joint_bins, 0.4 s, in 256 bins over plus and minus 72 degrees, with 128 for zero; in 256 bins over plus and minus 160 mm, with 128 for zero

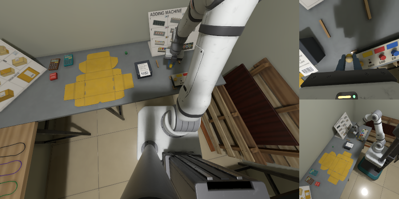R joints 2 21 126 1 34 4, 473 -12 111, 0 1 -100, -12 -99 -1, 21. Torso joints 491. Base. Camera -21 149 696, 36 -1 -93, -1 -100 0

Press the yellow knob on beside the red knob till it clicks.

147 125 139 127 120 124 1 128 128 128 128
